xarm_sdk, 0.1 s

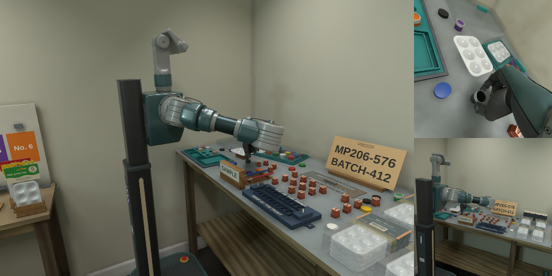R 472 -33 39, 0 1 -100, 76 65 0, 13, tips 15 27 124, 16 66 125, 6 44 68, -10 40 61, -21 40 56. Base. Camera -270 -1091 488, 42 87 -25, 90 -44 -4
arm.set_servo_cartesian([472.0, -32.9, 39.3, 179.8, -0.3, 130.4])
arm.set_gripper_position(111)
arm.move_thumb(14.8, 27.5, 123.9)
arm.move_index(15.7, 66.5, 124.8)
arm.move_middle(6.3, 43.6, 68.1)
arm.move_ring(-9.7, 40.3, 61.1)
arm.move_little(-20.9, 39.6, 55.6)
base.move(0.0, 0.0, 0.0)

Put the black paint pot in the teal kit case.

arm.set_servo_cartesian([460.9, -10.2, 74.0, 179.8, -0.2, 130.4])
arm.set_gripper_position(0)
arm.move_thumb(14.9, 31.4, 123.0)
arm.move_index(15.4, 63.1, 123.7)
arm.move_middle(6.2, 43.5, 66.9)
arm.move_ring(-9.8, 41.1, 60.3)
arm.move_little(-20.9, 40.6, 53.6)
base.move(-0.2, 0.2, 0.0)
